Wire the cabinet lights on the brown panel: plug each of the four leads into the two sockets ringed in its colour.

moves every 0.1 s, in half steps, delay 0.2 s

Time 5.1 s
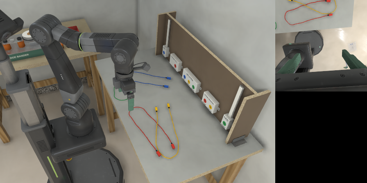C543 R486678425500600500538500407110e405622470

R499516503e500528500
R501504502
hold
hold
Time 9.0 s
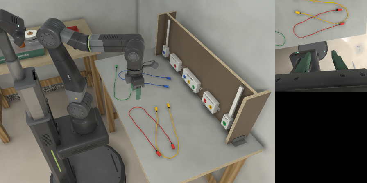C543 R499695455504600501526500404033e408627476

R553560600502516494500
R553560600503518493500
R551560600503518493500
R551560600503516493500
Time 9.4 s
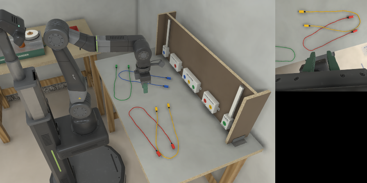C543 R509706474508600500516499401030e414627474

R553560600501516492500
R553560600501516492500
R553560600501516492500
R552560598500516494500
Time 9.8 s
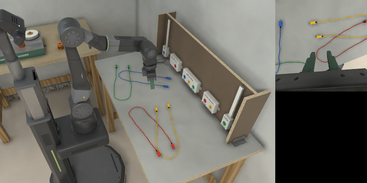C543 R521721499513599499501499400030e432627481

R552560598500516494500
R554560598501516492500
R553560600501516492500
R552558598500516494500
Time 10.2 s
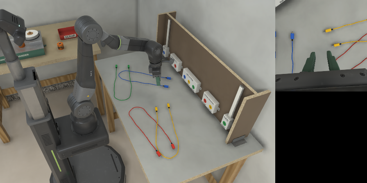C543 R531733518517599497490499400030e445631491

R548554590500516494500
R541550581500514494500
R532538562500510494500
R523524541501506496500
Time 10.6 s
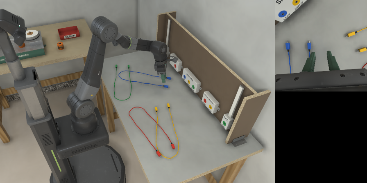C543 R543747542521598494477499403030e462642511

R512510520
hold
hold
hold
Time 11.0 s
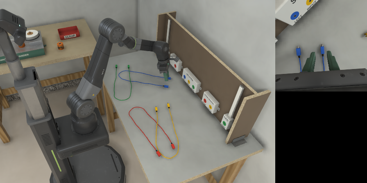C543 R547752550523597493473500404030e466645515

hold
hold
R500498496
hold
hold
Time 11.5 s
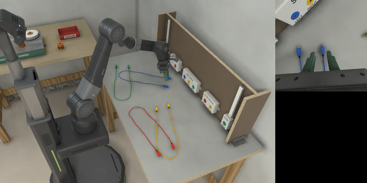C543 R547752549523597494473500404030e466645515

R498498499
hold
R499502497
R497522497
R496544494500502500500
R498556495
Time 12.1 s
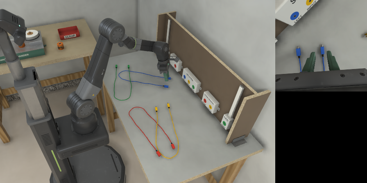C543 R547754549523597494473500404030e466646516

R497556497
R497548497
R499538497
R499520497
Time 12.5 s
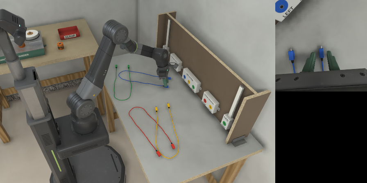C543 R546766548523597493472500404030e471650519

hold
R498498499500500500470
hold
hold
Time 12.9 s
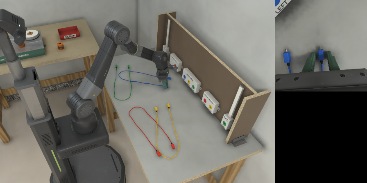C543 R546769548523597493472500404030e472651520

hold
hold
hold
R499496497
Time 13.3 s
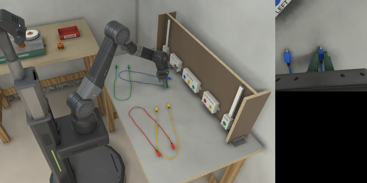C543 R546769549523597493472500404012e472651520

R499482497
R499462497
R498444499
R498432499
R498438499
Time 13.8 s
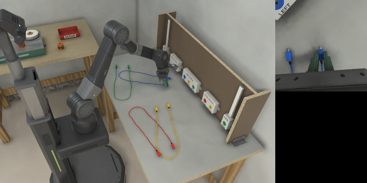C543 R546765548523597493472500404012e470649519

R499452497
R501474498
R500490500
R498498499
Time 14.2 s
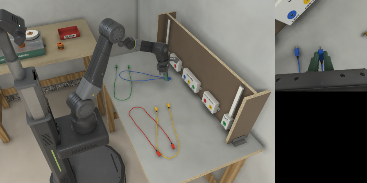C543 R546751548523597493472500404012e465645514

hold
hold
hold
R505498498500488500500
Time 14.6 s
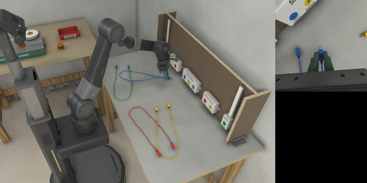C543 R546751549523597493472500404012e465645514

R512496498500472500500
R519492497500456500500
R523490496500444500500
R532494500500438500500
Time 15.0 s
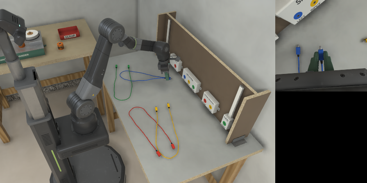C543 R548751548523597496487500401012e466645514

R542500503500440500500
R549510511500456500500
R554516515500474500500
R545516516500486500500
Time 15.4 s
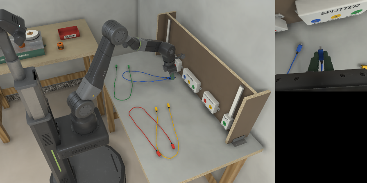C543 R558751550522597507533500405012e472648513

R534514511
R517506507
R504500501
hold
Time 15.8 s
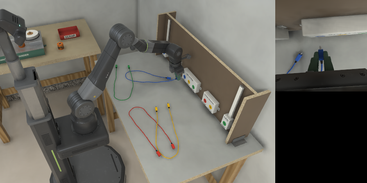C543 R566754553521597508538500408012e478653515

hold
hold
R503498499
R505498498500502500500
R506500500
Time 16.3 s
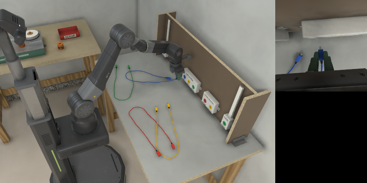C543 R566754553522597509538500408012e478653516

R507500503
R507498503
R508496501
R510496502
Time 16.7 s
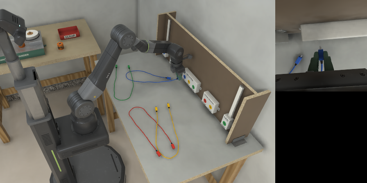C543 R568754553522597508537500407012e479654516

R509498504
R507500503
R508500501
R508498501
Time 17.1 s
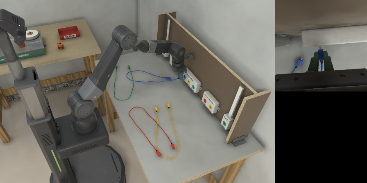C543 R570754554522597508537500407012e481656517

R509498504
R511498504
R511498504
R513500505
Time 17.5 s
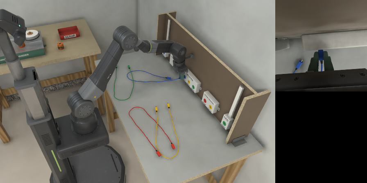C543 R572754554521597508537499407012e482657517

R517500507
R517500507
R515500506
R517500507
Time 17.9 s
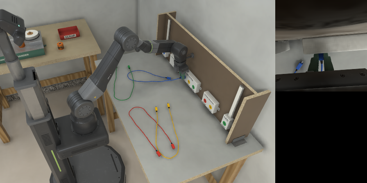C543 R573754555521598508537499407012e484659518

hold
R513500505
R509500504
R506500502
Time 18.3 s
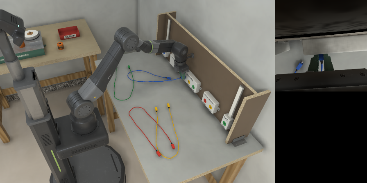C543 R573754555520598507537499407012e484659518

R502500501
R500500500
R496500499
hold
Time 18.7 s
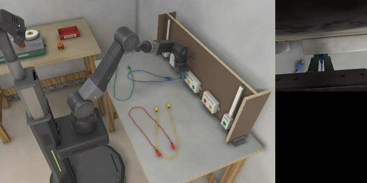C543 R573754555521597508537499407012e483658518

hold
R496498499500500500518
hold
hold
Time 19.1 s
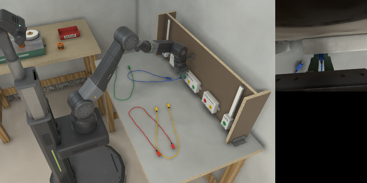C543 R573754555522597508537499407012e483658518

hold
R496496499
R485478494502502501500
R470460495500508500500
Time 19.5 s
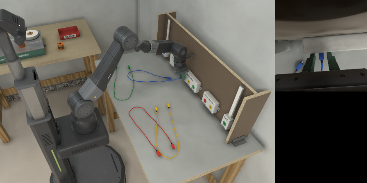C543 R573754555522597508537499407030e482657518

R451456515500528500500
R439468541500552500500
R439494558500566500500
R444518562501570498500
